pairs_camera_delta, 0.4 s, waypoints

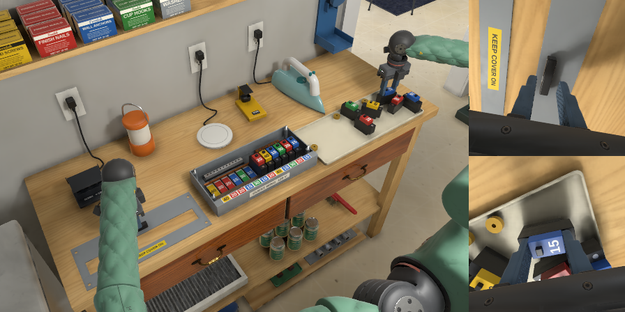R 601 -257 1617, 3 69 72, 93 -29 24, 41. L -296 194 1235, 3 69 72, -53 -60 60, 28. Base. Camera 1066, -3 -69 -72

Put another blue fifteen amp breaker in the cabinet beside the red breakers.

R: position x=-1 y=-25 z=-26 rotation rx=-0.1 ry=+0.0 rz=+0.0 grip=-9 | L: position x=+0 y=+0 z=+1 | base forward=+0 left=+0 turn_left=+0.0
